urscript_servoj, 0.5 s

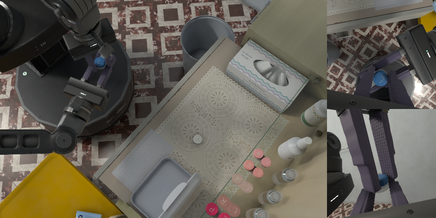R joints -121 -73 -122 106 4 64 -114, 395 -4 196, -33 95 0, 95 33 0, 28. L joints -93 66 -84 106 -132 -76 153, 411 -34 225, 0 0 -100, -39 -92 0, 29. Torso joints 469. Camera 796 -217 961, -22 25 -94, 76 65 0
servoj([-2.1061, -1.2702, -2.1330, 1.8536, 0.0716, 1.1235, -1.9824]) # right
rq_move(191) # right
servoj([-1.6316, 1.1549, -1.4577, 1.8494, -2.3020, -1.3199, 2.6675]) # left
rq_move(187) # left
set_torso([0.469])

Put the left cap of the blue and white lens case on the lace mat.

rq_move(255) # right
servoj([-1.6211, 1.1381, -1.4596, 1.8285, -2.3238, -1.3308, 2.6897]) # left
rq_move(254) # left
